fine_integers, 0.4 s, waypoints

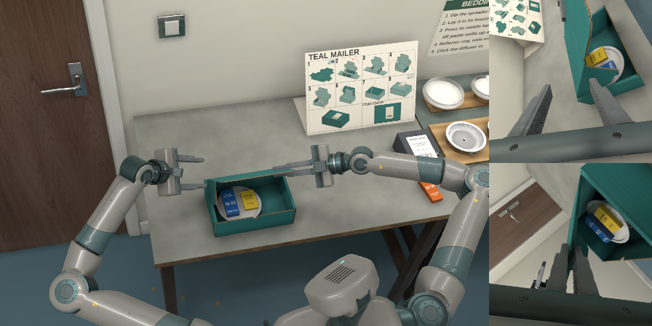R 637 -21 172, 29 88 -37, -77 -1 -64, 9. L 636 221 223, 34 -70 -63, -85 6 -52, 65. Base. Camera -415 402 1623, 60 -18 -78, -22 -97 5
63655,-2101,17175,-16569,10458,3275,884,63638,22056,22306,16111,-21654,12600,6454,0,0,0

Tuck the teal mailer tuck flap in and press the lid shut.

63712,-2145,17105,-16490,10463,3248,679,63449,13241,28480,21679,-22962,5493,7514,-15,11,5
